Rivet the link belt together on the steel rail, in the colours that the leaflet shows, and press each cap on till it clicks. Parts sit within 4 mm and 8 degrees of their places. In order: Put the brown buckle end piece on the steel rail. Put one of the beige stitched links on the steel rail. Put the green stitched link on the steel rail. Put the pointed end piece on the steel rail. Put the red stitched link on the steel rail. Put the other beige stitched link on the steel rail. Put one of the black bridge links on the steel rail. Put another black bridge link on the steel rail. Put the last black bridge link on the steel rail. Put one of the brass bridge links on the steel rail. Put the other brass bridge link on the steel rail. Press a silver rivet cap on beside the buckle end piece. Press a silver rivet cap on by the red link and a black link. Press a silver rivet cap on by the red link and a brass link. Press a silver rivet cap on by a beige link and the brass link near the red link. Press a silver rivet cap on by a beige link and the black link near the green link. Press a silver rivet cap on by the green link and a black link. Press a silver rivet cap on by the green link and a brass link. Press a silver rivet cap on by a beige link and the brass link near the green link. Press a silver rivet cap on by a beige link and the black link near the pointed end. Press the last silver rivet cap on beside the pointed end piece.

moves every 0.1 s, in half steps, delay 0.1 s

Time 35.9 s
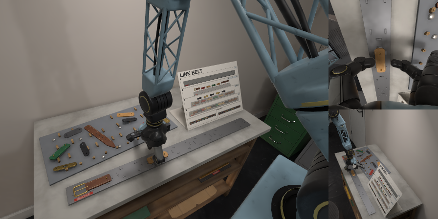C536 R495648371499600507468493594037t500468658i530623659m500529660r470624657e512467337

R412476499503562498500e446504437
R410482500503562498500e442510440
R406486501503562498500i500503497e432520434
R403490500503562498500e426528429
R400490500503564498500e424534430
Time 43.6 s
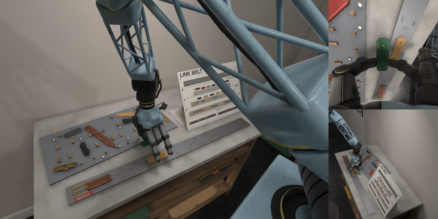C536 R498644382505600493564491424024t500474658i530601674m500521660r470596676e485480319

R630526514504522500500
R615532512503522498500
R590534511502518499500
R561534506502510499500
R535528503502504499500
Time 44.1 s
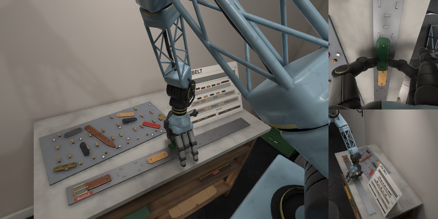C536 R528652385503600495549494413024t500474658i530599675m500521660r470596676e497481341

R513516501
R503504501
hold
hold
hold
R502504503
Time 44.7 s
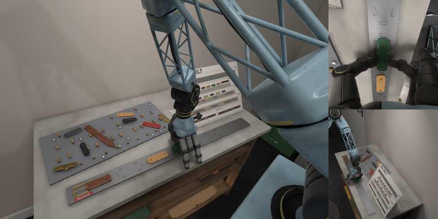C536 R529654385504600495549494413024t500474658i530599675m500521660r470596676e498482343

R503506505
R502508503
R500508500
R499510498
R500508500
